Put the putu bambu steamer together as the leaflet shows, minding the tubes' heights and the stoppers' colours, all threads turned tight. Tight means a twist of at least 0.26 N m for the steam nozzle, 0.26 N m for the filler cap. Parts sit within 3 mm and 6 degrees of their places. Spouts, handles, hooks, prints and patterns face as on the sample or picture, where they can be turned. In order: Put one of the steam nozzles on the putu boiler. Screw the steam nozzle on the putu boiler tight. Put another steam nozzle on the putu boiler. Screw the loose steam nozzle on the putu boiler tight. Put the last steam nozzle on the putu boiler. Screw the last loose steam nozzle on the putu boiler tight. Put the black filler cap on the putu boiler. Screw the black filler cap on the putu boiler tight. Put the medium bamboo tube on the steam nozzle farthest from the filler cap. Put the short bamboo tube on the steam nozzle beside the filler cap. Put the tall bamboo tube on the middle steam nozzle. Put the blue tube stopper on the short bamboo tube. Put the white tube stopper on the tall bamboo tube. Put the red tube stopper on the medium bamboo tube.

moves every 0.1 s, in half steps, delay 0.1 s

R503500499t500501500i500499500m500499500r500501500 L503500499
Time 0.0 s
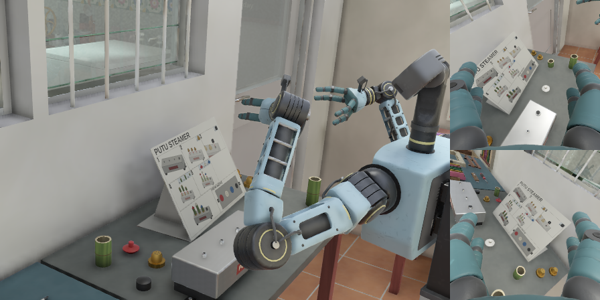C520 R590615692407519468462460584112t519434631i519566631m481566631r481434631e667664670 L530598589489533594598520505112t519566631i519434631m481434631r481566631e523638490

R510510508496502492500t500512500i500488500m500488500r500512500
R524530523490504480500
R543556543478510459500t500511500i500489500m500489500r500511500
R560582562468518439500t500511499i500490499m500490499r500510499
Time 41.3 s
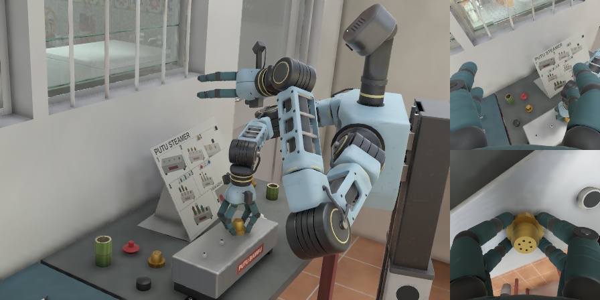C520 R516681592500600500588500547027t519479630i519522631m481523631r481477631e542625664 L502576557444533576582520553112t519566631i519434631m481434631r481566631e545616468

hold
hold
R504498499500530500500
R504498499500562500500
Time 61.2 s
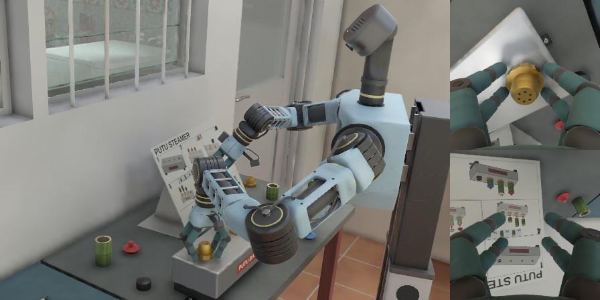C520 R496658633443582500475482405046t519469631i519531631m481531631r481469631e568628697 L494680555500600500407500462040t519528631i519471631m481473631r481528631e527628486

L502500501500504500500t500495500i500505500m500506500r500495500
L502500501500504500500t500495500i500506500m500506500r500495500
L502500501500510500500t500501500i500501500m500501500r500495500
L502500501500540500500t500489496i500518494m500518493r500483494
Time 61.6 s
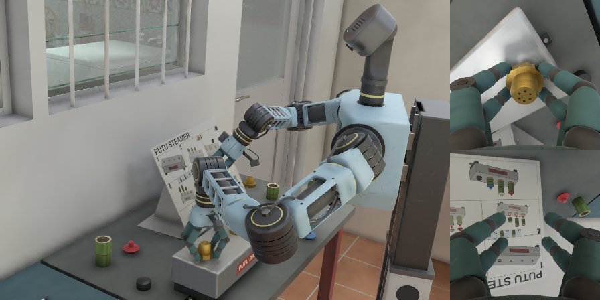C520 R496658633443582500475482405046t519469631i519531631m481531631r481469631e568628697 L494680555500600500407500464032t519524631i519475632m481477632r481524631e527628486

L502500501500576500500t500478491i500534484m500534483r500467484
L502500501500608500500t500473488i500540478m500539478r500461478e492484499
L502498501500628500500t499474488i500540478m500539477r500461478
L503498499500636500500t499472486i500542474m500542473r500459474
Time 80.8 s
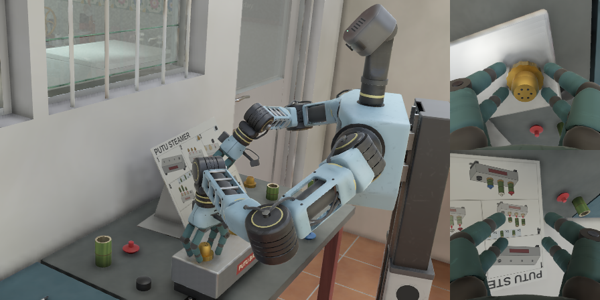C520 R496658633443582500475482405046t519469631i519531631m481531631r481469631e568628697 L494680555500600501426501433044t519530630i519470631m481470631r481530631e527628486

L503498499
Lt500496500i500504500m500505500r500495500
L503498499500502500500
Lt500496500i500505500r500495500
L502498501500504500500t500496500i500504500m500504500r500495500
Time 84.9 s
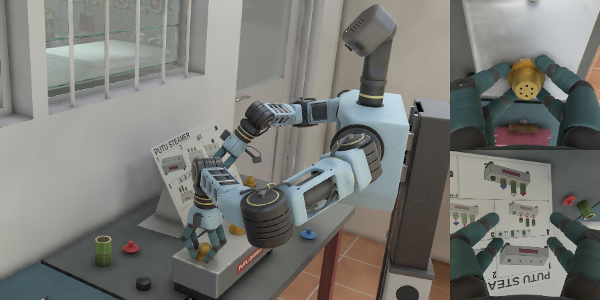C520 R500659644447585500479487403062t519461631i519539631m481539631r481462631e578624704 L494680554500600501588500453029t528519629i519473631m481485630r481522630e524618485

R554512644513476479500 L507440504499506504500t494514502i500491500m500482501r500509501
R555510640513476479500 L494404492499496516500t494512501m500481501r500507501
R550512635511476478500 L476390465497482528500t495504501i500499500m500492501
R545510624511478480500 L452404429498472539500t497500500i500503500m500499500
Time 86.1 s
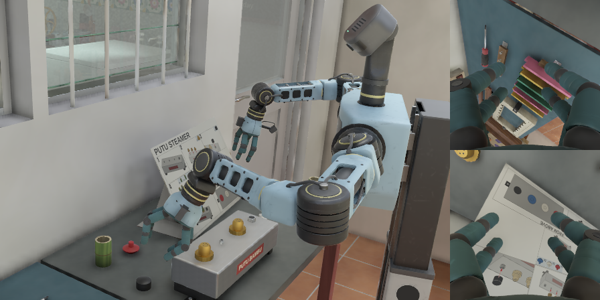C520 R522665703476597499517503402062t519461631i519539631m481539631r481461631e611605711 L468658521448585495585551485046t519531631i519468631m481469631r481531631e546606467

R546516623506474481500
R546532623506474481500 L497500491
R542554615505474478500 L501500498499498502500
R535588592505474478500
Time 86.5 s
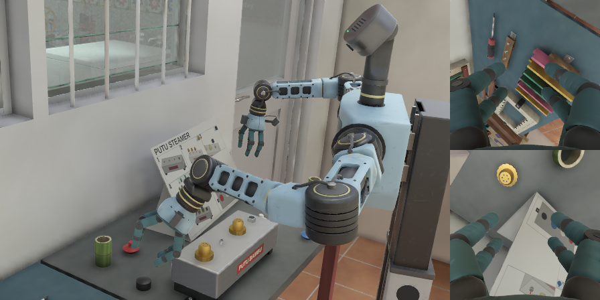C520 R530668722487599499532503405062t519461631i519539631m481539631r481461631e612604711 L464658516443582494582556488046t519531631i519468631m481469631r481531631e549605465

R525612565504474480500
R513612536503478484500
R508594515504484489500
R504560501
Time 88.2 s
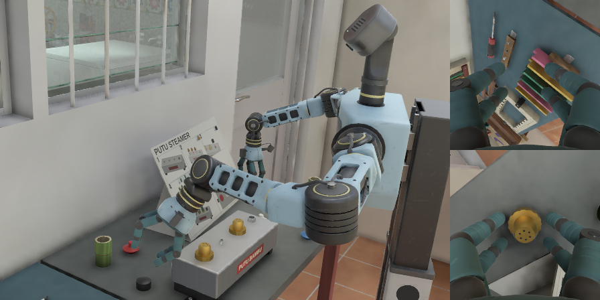C520 R534702734500600500547500412047t519469631i519532631m481532631r481468631e601617710 L464658516443582494582556489046t519531631i519468631m481469631r481531631e549605465

R503520499t500505500i500495500m500494500r500505500
R503510499t500505500i500495500m500494500r500505500
Rt500505500i500495500m500494500r500505500
Rt500506500i500495500r500505500
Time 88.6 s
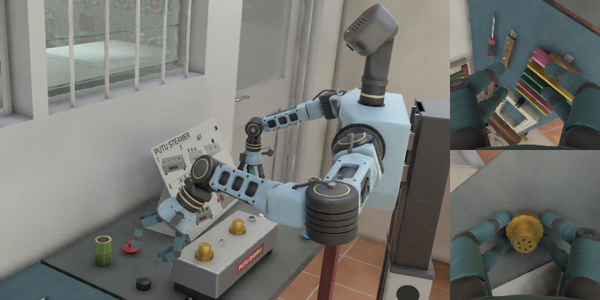C520 R534706733500600500547500412035t519475631i519526631m481528632r481474631e600618710 L464658516443582494582556489046t519531631i519468631m481469631r481531631e549605465

R500504500i500495500m500494499r500505500
Rt500500499i500501500m500494499r500499500
Rm500494500r500499500
Rt500512496i500482494m500483494r500518494
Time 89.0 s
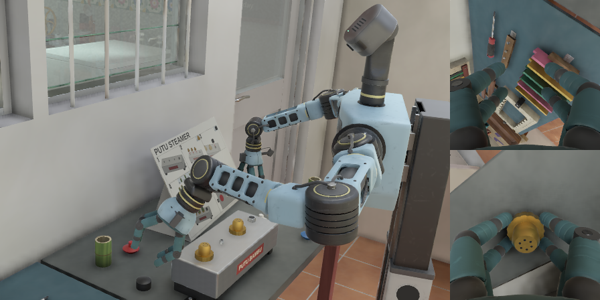C520 R534706733500600500547500412033t519476631i519526631m481525631r481475631e600618710 L464658516443582494582556489046t519531631i519468631m481469631r481531631e549605465

Rt500525490i500465484m500467485r500535484
R501502503t500532484i500455473m500456473r500545472
R502500501t500530485m500457474r500543473
R502486501t499528486r500541474
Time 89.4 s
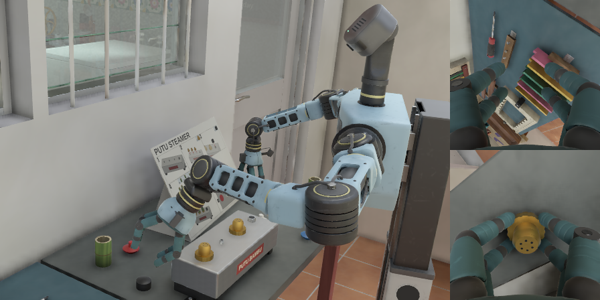C520 R534706733500600500547500412026t520482629i519523630m481522630r481480630e599618710 L464658516443582494582556489046t519531631i519468631m481469631r481531631e549605465

R502460501t499527487
R502420501i500456473
R500380500
R501354492
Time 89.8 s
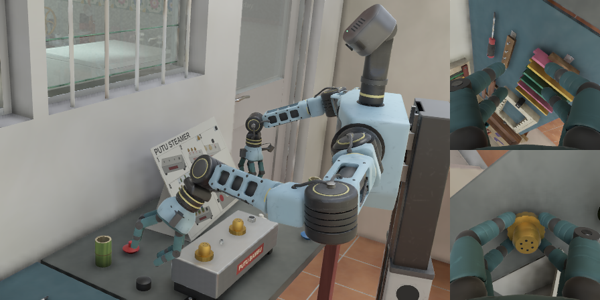C520 R534696734500600500547501412025t520482629i519523630m481522630r481480630e603614711 L464658516443582493582556489046t519531631i519468631m481469631r481531631e549605465

R499342479
R494356448500480500500
R487382412498448499500
R481418380498414499500
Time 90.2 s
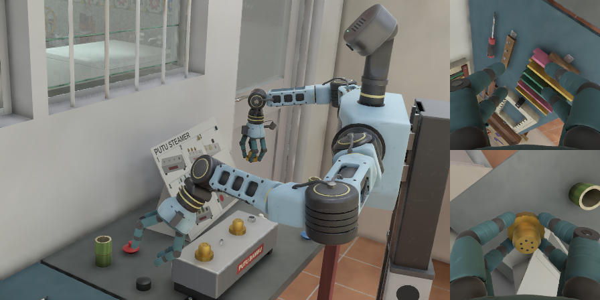C520 R533676729499600501551501414025t520482629i519523630m481522630r481480630e607608712 L464658516443582493582556489046t519531631i519468631m481469631r481531631e549605465

R477450358499390497500
R476474349501378498500
R476486349500374500500
R477490351498372499500
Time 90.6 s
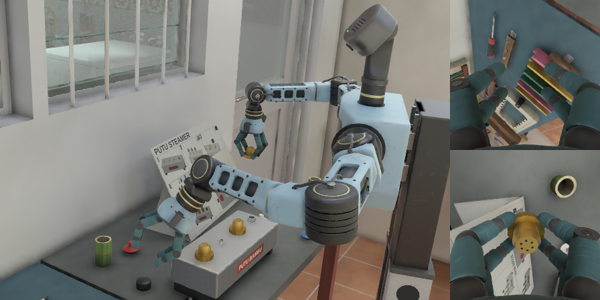C520 R529667705500600501593501464025t520482629i519523630m481522630r481480630e605608712 L464658516443582493582556489046t519531631i519468631m481469631r481531631e549605465

R478492356498372499500
R479492360498372499500e435526493
R479492365498372499500
R480492369498374499500
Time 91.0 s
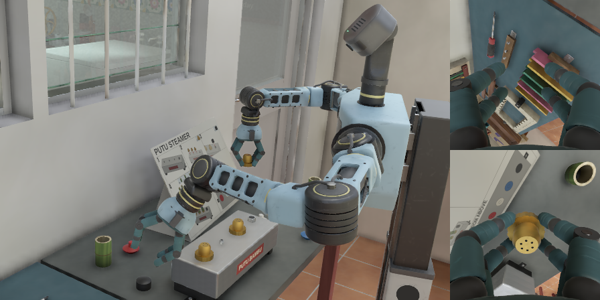C520 R525667682500600501594500534025t520482629i519523630m481522630r481480630e596613711 L464658516443582493582556489046t519531631i519468631m481469631r481531631e549605465

R482492374498376499500t498526487i501456472m501458473r501541474
R482492376498378499500i501456473m501458474r501541474
R483492379497380501500
R482494382499382502500
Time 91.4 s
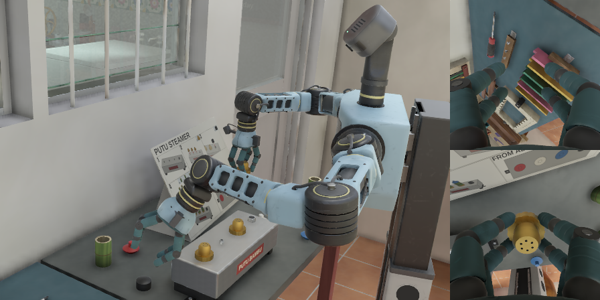C520 R522666664501600501558499581025t520482629i519523630m481522630r481480630e586616708 L464658516443582493582556489046t519531631i519468631m481469631r481531631e549605465

R483494385499384502500i501456473m501458474r501540474
R484494387499386502500t498526488i501456473m501458474r501541474
R484492389498390499500i501456473m501458474r501541474
R483492391498392499500i501456473m501457474r501541474
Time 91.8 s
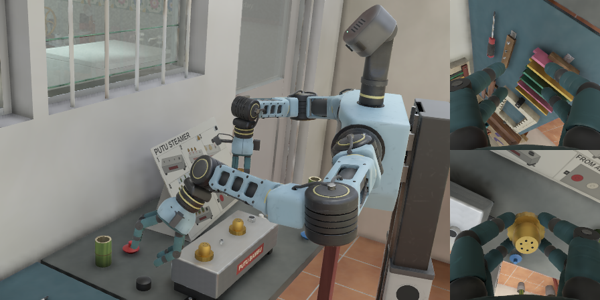C520 R518665643500600501489499599026t519481630i519523630m481522630r481480630e568621700 L464658516443582493582556489046t519531631i519468631m481469631r481531631e549605465

R485492392498394499500i501456473m501458473r501541474
R484494394497394501500i501456473m501458473r501541474
R486494396499396502500i501457473m501458473r501541474
R486494396499398502500i501457473m501458473r501541474
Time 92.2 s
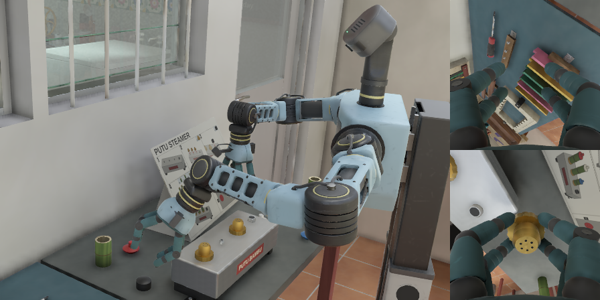C520 R515664626500600500435500576026t519481630i519523630m481522630r481480630e556622689 L464658516443582494582556489046t519531631i519468631m481469631r481531631e549605465

R486494396499402502500i501457473m502458473r501541474
R485492398498404499500i502456473m502458473r502541474
R485494398498406499500i502456473m502458474r502541474
R484492400497408501500i502457473m502458474r502541474
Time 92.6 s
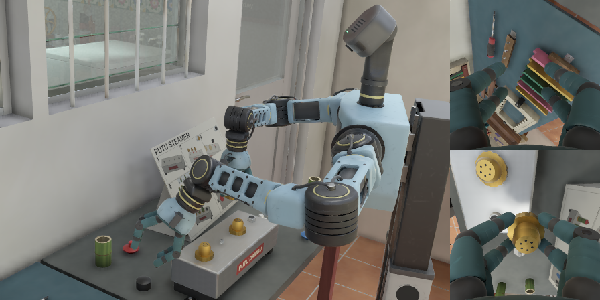C520 R512664611500600501407500538026t519481630i519523630m481522630r481480630e548621680 L464658515443582494582556489046t519531631i519468631m481469631r481531631e549605465

R487494399497410501500i502457473m502458474r502541474
R484492400497412501500i502457473m502457474r502541474
R485494398499414502500i502456473m502457474r502541474
R485494398499418502500i502456473m502457474r502541474
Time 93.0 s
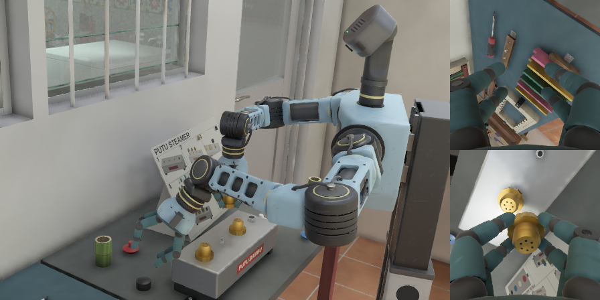C520 R509663593501600500402501482026t519481630i519523630m481522630r481480630e539617662 L464658515443582494582556489046t519531631i519468631m481469631r481531631e549605465

R485492398499420502500i502456473m502457474r502541474
R486494407497428501500i502457473m502457474r502541474
R490494423497442501500i502457473m502458474r502541474
R494496448497462501500i502456473m502457473r502541474
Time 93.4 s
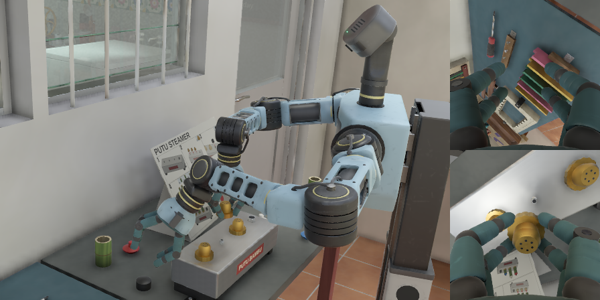C520 R506662578500600501415501447026t519481630i519523630m481522630r481480630e536615650 L464658515443582494582556489046t519531631i519468631m481469631r481531631e549605465

Ri502456473m502457474r502541474
R499496491i502456473m502457474r502541474
Ri502456473m502458474r502541474
Ri502456473m502457473r502541474
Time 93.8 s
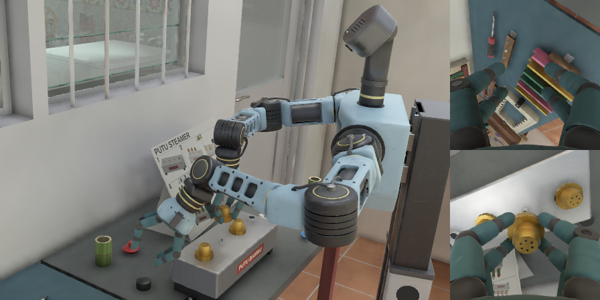C520 R505662573500600500422500437026t519481630i519523630m481522630r481480630e535613644 L464658515443582494582556489046t519531631i519468631m481469631r481531631e549605465

Ri502456473m502457473r502541474
Ri502456473m502457473r502541474
R504498501i502456473m502458473r502541474
R505498504i502456473m502458473r502541474
Ri502456473m502457473r502541474
R505498504500498500500i502456472m502457473r502541473
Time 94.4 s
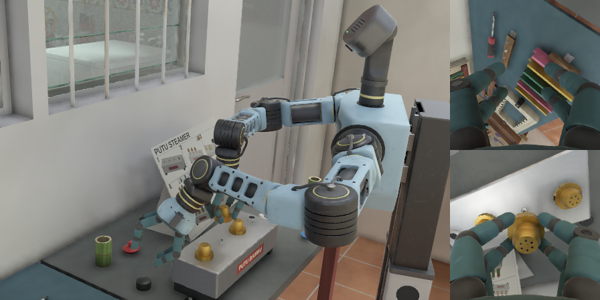C520 R505662573500600500422500437026t519481630i519523630m481522630r481480630e535613644 L464658515443582494582556489046t519531631i519468631m481469631r481531631e549605465

Ri502456472m502457473r502541473
Rt498526488i502456472m502457473r502541473
Ri502456472m502457473r502541473
Ri502456472m502457473r502541473
R503500503500498500500i502456472m502457473r502541473
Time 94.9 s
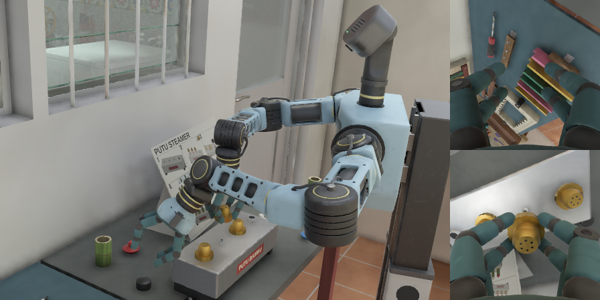C520 R506662573500600500423500436026t519481630i519523630m481522630r481480630e535613644 L464658515443582494582556489046t519531631i519468631m481469631r481531631e549605465

R503518503500486500500i502456472m502457473r502541473
R503540505500474500500i502456472m502457473r502541473
R501560504500466500500i502456472m502457473r502541473
R501570504500466500500i502456472m502457473r502541473
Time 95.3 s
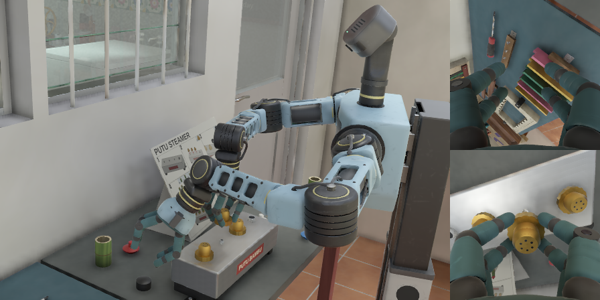C520 R506666574500600500428500430026t519481630i519523630m481522630r481480630e535614644 L464658515443582494582556489046t519531631i519468631m481469631r481531631e549605465

R501564504499476502500i502456472m502457473r502541473
R503552503i502456472m502457473r502541473
R503536503i502456472m502457473r502541473
R504526501500498500500i502456472m502457473r502541473
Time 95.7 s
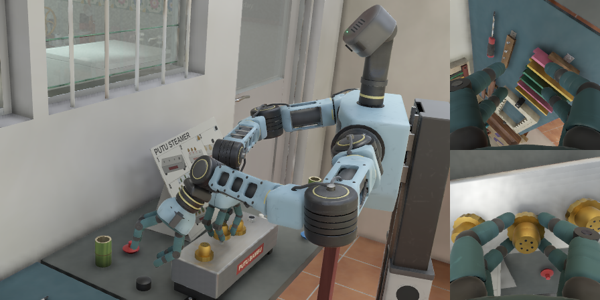C520 R505676574500600500438500422026t519481630i519523630m481522630r481480630e536618644 L464658515443582494582556489046t519531631i519468631m481469631r481531631e549605465

R504518501i502456472m502457473r502541473
R504514501500502500500i502456472m502457473r502541473
R504508501500520500500i502456472m503457473r502541473
R504504501500542500500i502457472m503458473r503541473e505514497
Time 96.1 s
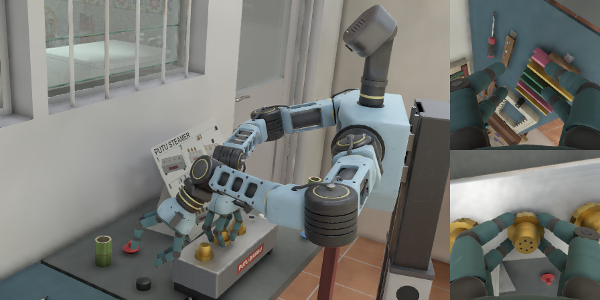C520 R506679574500600500437500423026t519481630i519523630m481522630r481480630e537620644 L464658515443582494582556489046t519531631i519468631m481469631r481531631e549605465

R504504501500580500500i503457472m503458473r503541473
R504504501500614500500i503457472m503458473r503541473
R504502501500638500500i503457472m503458473r503541473
R504502501500648500500i503457472m503458473r503541473
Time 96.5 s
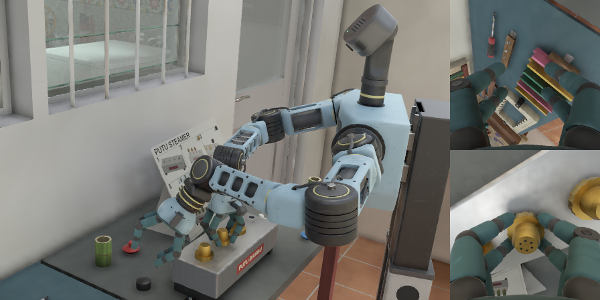C520 R506679574500600500410500456026t519481630i519523630m481522630r481480630e537622644 L464658515443582494582556489046t519531631i519468631m481469631r481531631e549605465

R502502501500650500500i503457472m503458473r503541473e509526492
R502502501498650499500i503457472m503458473r503541473
R502502501498650499500i503457472m503458473r503541473
R503502499500652500500i503457472m503458473r503541473
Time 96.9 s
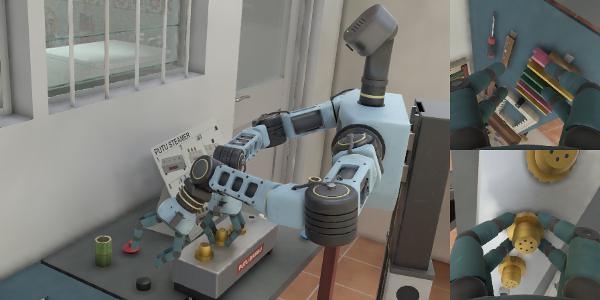C520 R506680574500600500406500535026t519481630i519523630m481522630r481480630e538625643 L464658515443582494582556489046t519531631i519468631m481469631r481531631e549605465

R503502499501652498500t498526488i503457472m503458473r503541473
R503502499501652498500i503457472m503458473r503541473e512528489
R502502501500652500500i503457472m503458473r503541473
R502502501500652500500i503457472m503458473r503541473
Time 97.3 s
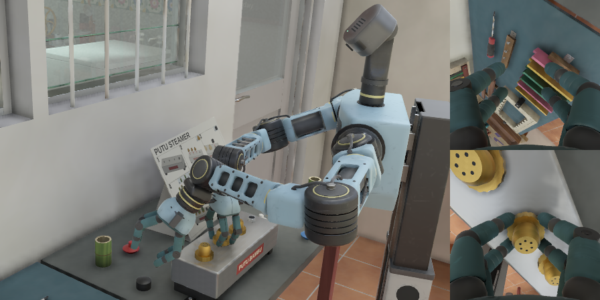C520 R505680574500600500473500596026t519481630i519523630m481522630r481480630e540630642 L464658516443582494582556489046t519531631i519468631m481469631r481531631e549605465

R502502501500652500500i503457472m503458473r503541473
R502502501500650500500i503457472m503458473r503541473e515530486
R502502501500650500500i503457472m503458473r503541473e512522489
R502502501500650500500i503457472m503458473r503541473
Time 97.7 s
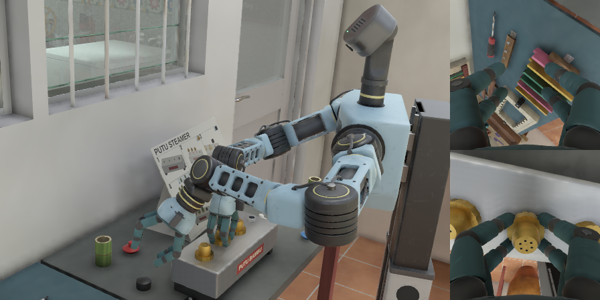C520 R505680574500600500553500585026t519481630i519523630m481522630r481480630e542634640 L464658516443582494582556489046t519531631i519468631m481469631r481531631e549605465

R502502501500652500500i503457472m503458473r503541473e503504497
R502500501500652500500i503457472m503458473r503541473
R502500501500652500500i503457472m503458473r503541473e497494501
R501500503500652500500i503457472m503458473r503541473
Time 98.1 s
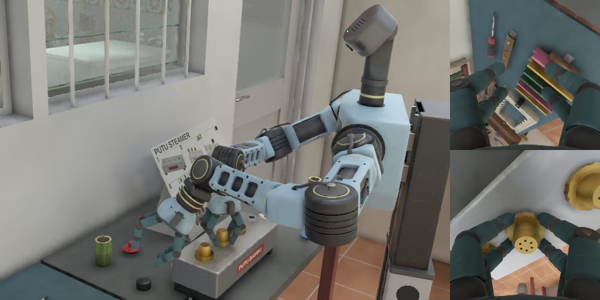C520 R505680574500600500598500517026t519481630i519523630m481522630r481480630e543635640 L464658516443582494582556489046t519531631i519468631m481469631r481531631e549605465

R501500503500650500500i503457472m503458473r503541473e499496504
R501500503500650500500i503457472m503458473r503541473e500500500
R501500503500650500500t498526489i503457473m503458474r503541473e497496501
R504500501500650500500i503457473m503458474r503541473e500500500
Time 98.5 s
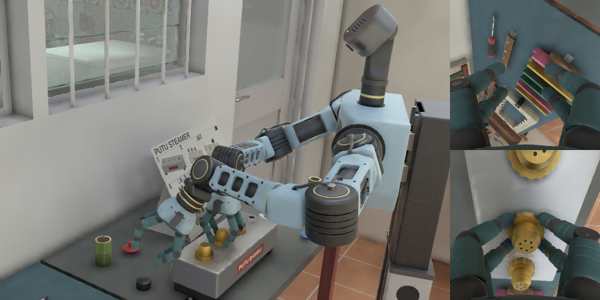C520 R505680574500600500585500447026t519481630i519523630m481522630r481480630e542635640 L464658515443582494582556489046t519531631i519468631m481469631r481531631e549605465

R504500501500650500500i503457472m503458473r503541473
R504500501500642500500i503457472m503458473r503541473
R502500501500604500500i503457472m503458473r503541473
Ri503457473m503458474r503541473
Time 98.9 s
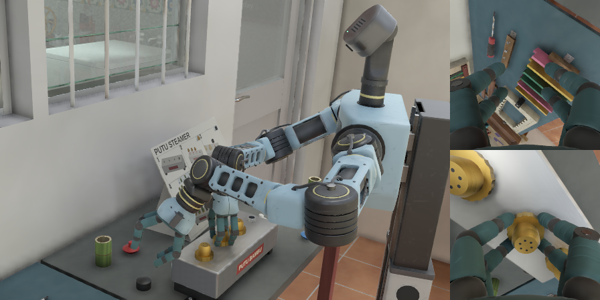C520 R505680574500600500520500402026t519480630i519522630m481522630r481480630e543636640 L464658515443582494582556489046t519531631i519468631m481469631r481531631e549605465

R502500501499524502500i503457473m503458474r503541473
Ri503457473m503458474r503541473
Ri503457473m503458474r503541473
Ri503457473m503458474r503541473
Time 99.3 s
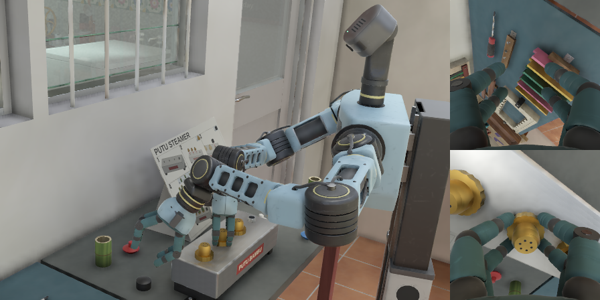C520 R505680574499600500503500400026t519480630i519522630m481522630r481480630e544637639 L464658516443582494582556489046t519531631i519468631m481469631r481531631e549605465

R501500503500498500500i503457473m503458474r503541473
Ri503457473m503458474r503541473
Ri503457472m503458473r503541472
Ri503457472m503458473r503541472
R502500501t499514495i502475490m502476490r502524490
Rt500499500i500500501m500500501r500500501
R502500501500498500500t500498500i500502500m500502500r500498500
R503500499500496500500t500496500i500504500m500504500r500497500
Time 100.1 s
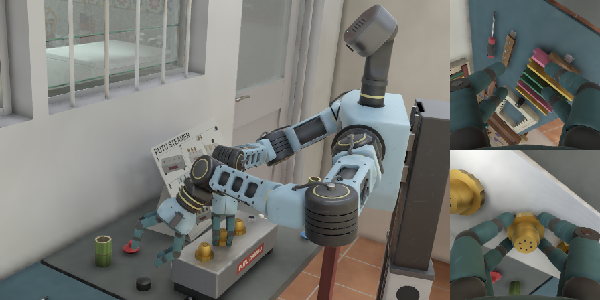C520 R505680574500600500503500400030t519478630i519525631m481523631r481477631e544637639 L464658515443582494582556489046t519531631i519468631m481469631r481531631e549605465

R503502499500472500500t499493500i500506499m500507499r500494499
R503500499500430500500t499491500i500507500m500508500r500493500
R502500501500392500500t499492500i500504500m500505500r500493500
R503498503500368500500t500497501i500501501m500501501r500497501
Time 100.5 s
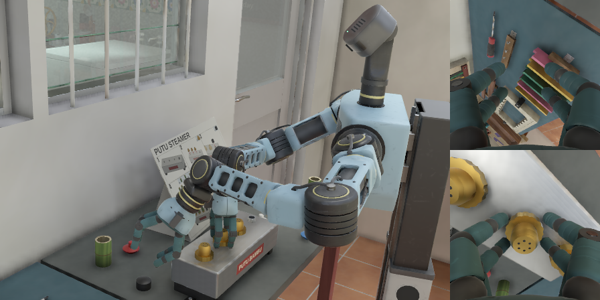C520 R505680574500600501524501403043t518471630i519530630m481530630r481472631e543636639 L464658515443582494582556489046t519531631i519468631m481469631r481531631e549605465

R503498503497360501500
R503498503498358499500t500501500r500501500
R502500501500358500500t500501500i500499500r500501500
R502500501500358500500
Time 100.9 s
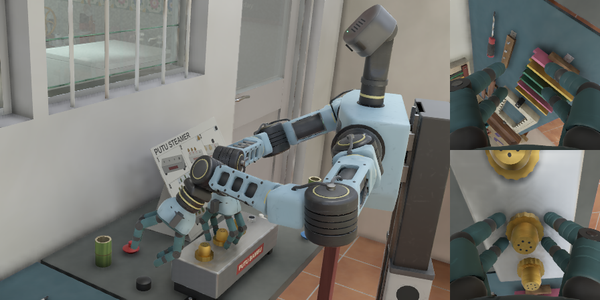C520 R505680574500600500590500456045t518470631i519530631m481530631r481470631e540631642 L464658516443582494582556489046t519531631i519468631m481469631r481531631e549605465

R502498501499356502500
R504498501499356502500e492482504
R503498503500356500500
R503498503500358500500
